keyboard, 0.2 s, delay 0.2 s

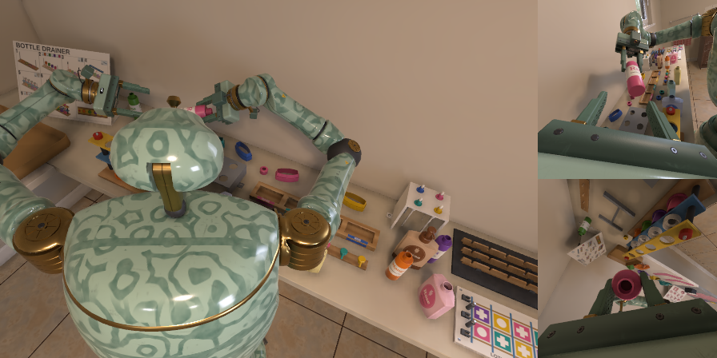R -161 555 758, -82 54 18, 15 50 -85, 43. L -335 543 771, 98 21 5, -6 48 -87, 68. Base. Camera 902, 6 74 67, 100 -8 0

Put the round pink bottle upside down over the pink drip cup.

R> a4 r8 w2 j3 x4 L> d6 r4 s2 l3
